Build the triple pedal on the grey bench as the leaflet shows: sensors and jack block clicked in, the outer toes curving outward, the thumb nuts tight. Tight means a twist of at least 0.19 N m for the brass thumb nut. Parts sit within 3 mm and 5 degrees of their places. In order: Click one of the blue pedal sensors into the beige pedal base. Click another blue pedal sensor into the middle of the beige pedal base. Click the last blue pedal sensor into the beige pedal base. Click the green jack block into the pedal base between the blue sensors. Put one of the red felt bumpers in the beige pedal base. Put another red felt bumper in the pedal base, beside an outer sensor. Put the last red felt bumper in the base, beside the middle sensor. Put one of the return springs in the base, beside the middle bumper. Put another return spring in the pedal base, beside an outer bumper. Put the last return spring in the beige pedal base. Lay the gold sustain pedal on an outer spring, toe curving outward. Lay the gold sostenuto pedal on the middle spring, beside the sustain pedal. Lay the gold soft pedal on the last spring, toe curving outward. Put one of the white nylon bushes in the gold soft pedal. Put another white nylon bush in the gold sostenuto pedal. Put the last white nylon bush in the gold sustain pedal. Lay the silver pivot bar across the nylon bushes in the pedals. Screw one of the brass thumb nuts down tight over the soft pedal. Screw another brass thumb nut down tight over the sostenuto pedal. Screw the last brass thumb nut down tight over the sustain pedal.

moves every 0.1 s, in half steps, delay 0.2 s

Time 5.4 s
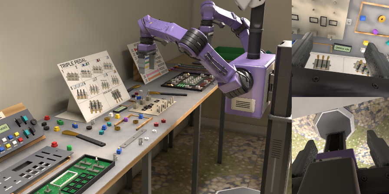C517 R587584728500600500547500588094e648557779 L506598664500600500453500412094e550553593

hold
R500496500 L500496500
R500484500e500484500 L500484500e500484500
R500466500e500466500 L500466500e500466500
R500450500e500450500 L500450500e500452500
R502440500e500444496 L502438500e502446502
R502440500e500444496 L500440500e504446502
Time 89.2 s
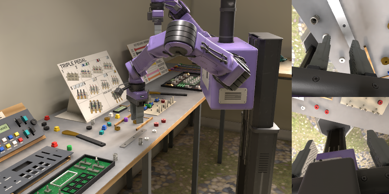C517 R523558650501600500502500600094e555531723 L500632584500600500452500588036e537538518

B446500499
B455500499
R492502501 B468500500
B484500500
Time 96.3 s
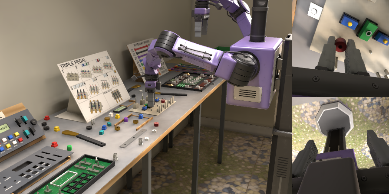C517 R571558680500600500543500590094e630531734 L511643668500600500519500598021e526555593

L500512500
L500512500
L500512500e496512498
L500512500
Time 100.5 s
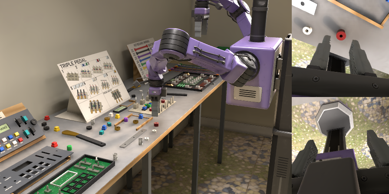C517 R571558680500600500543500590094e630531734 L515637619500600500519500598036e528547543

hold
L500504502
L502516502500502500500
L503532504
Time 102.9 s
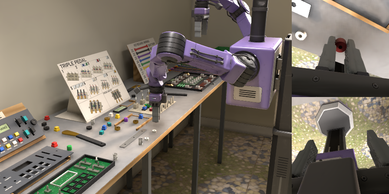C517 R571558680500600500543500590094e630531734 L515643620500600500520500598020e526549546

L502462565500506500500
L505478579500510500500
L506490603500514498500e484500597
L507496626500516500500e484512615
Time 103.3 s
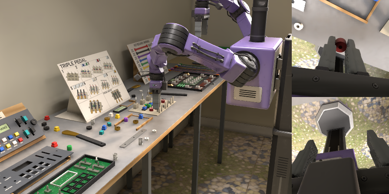C517 R571558680500600500543500590094e630531734 L516630629500600500522500598020e527542555

L507500646502520500500
L508502652502522500500
L507502646502520500500
L508504634502518500500
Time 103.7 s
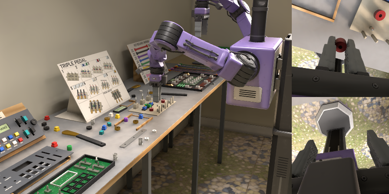C517 R571558680500600500543500590094e630531734 L517630649500600499531501595020e525544572

L506514614504514500500
L505526593504510502500
L502540571e514550564
L500550552502502502500
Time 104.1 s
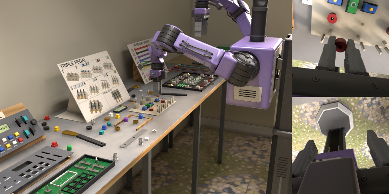C517 R571558680500600500543500590094e630531734 L519631674501600499542501591020e528550595

L498556530
L498552514
L498534504
L498514500
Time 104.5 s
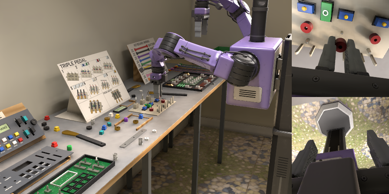C517 R571558680500600500543500590094e630531734 L520639684500600499544500590020e531559605

hold
L500500498
hold
hold
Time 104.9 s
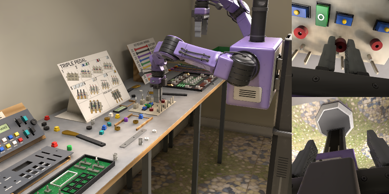C517 R571558680500600500543500590094e630531734 L519643685500600500544500590020e531561606

L500502500
L498504500
L498508500
L500510500
L500512500
L500512500
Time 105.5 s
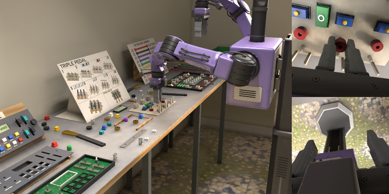C517 R571558680500600500543500590094e630531734 L519644685500600500544500590020e531562607

L500512500
L500512500
L500514500
L500514500
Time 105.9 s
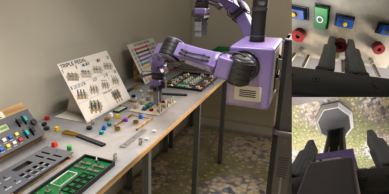C517 R571558680500600500543500590094e630531734 L519646685500600500544500590020e531562607

L500512500
L500510500
hold
hold
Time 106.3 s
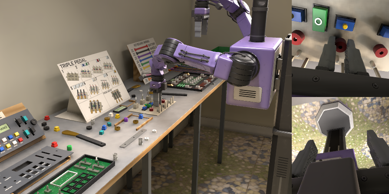C517 R571558680500600500543500590094e630531734 L519649685500600500544500590020e531564607

hold
hold
L500504500500500500510
L500504500500500500507
hold
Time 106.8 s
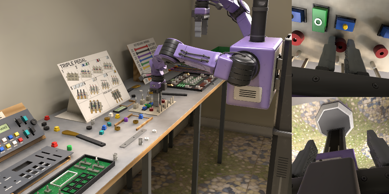C517 R572558680500600500543500590094e630531734 L519649685500600500544500590020e531564607

hold
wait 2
L500476498
L500450496500500500503
L498422484
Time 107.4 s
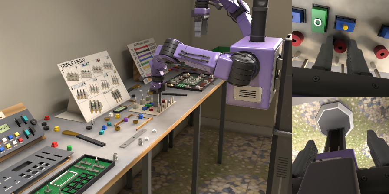C517 R571558680500600500543500590094e630531734 L519649685500600500544500590027e531564607

L496414467e487448454
L489426438500498498500
L482450411500496498500
L476476380498494498500
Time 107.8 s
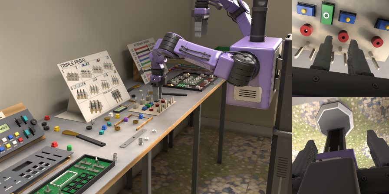C517 R572558680500600500543500590094e630531734 L519636681499600500544500590030e529554600

L473490358498492500500
L473498342498490500500e481474357
L471500335498490500500e490486348
L472502333498488498500e501498345
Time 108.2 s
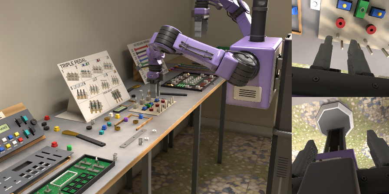C517 R571558680500600500543500590094e630531734 L514631660499600501540500591030e524547578

L470502333498488498500
L470502333498486498500
L471502335498488500500
L471502335498488500500e552536353
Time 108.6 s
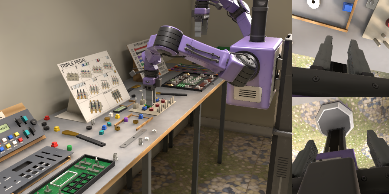C517 R571558680500600500543500590094e630531734 L508631630500600501534499594030e526547549

L472502333496488500500e561552360
L470502333496488498500e573568366
L471502335498488498500
L474508348498492500500
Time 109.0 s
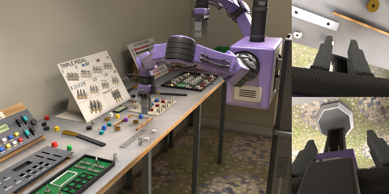C517 R571558680500600500543500590094e630531734 L503631604499600501527499596030e533552528

L480514367498494500500
L485524404496496500500
L491528441
L495522473496498500500
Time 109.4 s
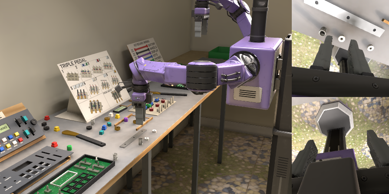C517 R571558680500600500543500590094e630531734 L498632576500600502521498598030e548569508

hold
hold
L500500498
hold
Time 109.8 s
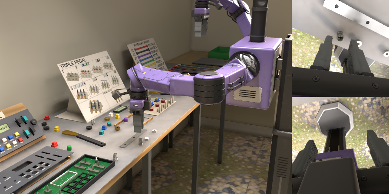C517 R571558680500600500543500590094e630531734 L497635569500600500520500598030e552574505

L500502500
L502516500
L504532502
L504548500
L502552500
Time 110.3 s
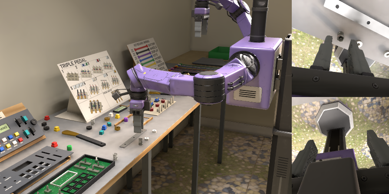C517 R571558680500600500543500590094e630531734 L497637569500600500520500598030e552574505

L502546500
L502534500
L500518500
hold
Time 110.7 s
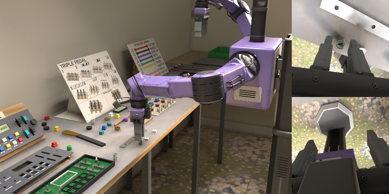C517 R571558680500600500543500590094e630531734 L497646569500600500520500598030e550574506

hold
hold
L500500500500500500480
hold
hold
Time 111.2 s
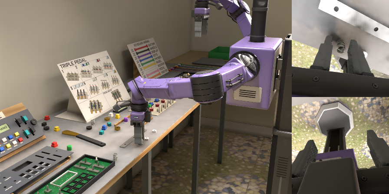C517 R571558680500600500543500590094e630531734 L497647569500600500520500598030e550574506

hold
hold
L500498500500500500495
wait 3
L502478502
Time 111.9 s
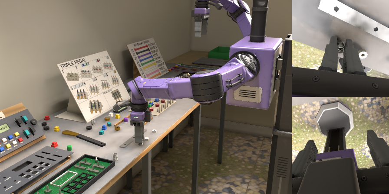C517 R571558680500600500543500590094e630531734 L497647569500600500520500598015e550574506

L502454504
L503424512
L507410525
L511418544
L516438564498502500500
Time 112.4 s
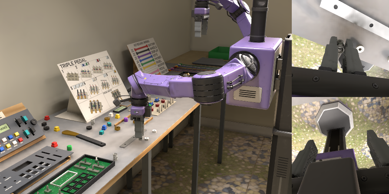C517 R571558680500600500543500590094e630531734 L498638570500600500520500598015e551573506

L523464593498506500500
L528484618500508500500e437414571
L534496639502508498500e428418596
L536500651502510498500e428426612
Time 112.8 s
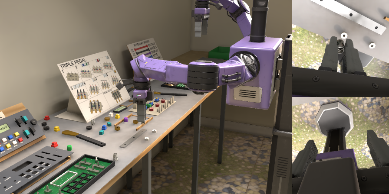C517 R571558680500600500543500590094e630531734 L501627583499600499522501598015e543560514

L537500658502512500500e434436627
L539500658504512500500e443448636
L539500658504512500500e453462639
L539500658504514500500e463476643
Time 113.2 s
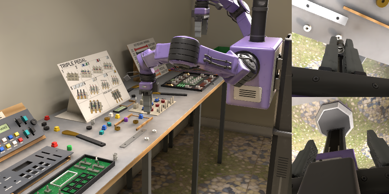C517 R571558680500600500543500590094e630531734 L507627606500600498527502596015e533549531

L539502658504514500500e472488646
L537502658502514500500e485498645
L539500658502512498500e494506646
L539500658502510500500e507514644
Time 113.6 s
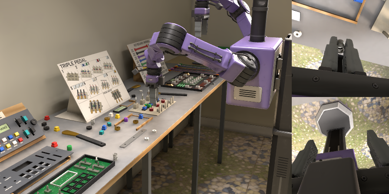C517 R571558680500600500543500590094e630531734 L514627635500600499535501594015e526543558

L536504651504508500500
L533512641504508500500
L526530616
L521546589
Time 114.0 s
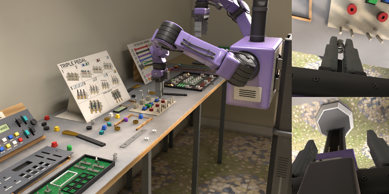C517 R571558680500600500543500590094e630531734 L521628663500600498541501591015e527545585

L512554554
L505550527
L499534508502502502500
hold
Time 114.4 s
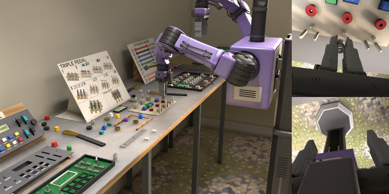C517 R571558681500600500543500590094e630531734 L526636681501600499543501590015e531554603

hold
hold
L498500500
L498502500
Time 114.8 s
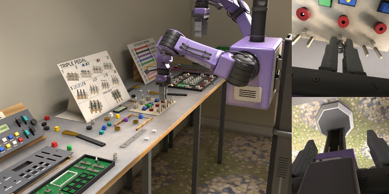C517 R571558680500600500543500590094e630531734 L526639681500600500544500590015e531555603

L496504502
L498508502502498498500
L498510500
L500512500
L500512498
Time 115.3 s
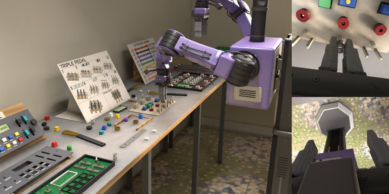C517 R571558680500600500543500590094e630531734 L526640682500600500544500590015e531555603

L500514500e496514502
L500514500
L500514500
L500512500
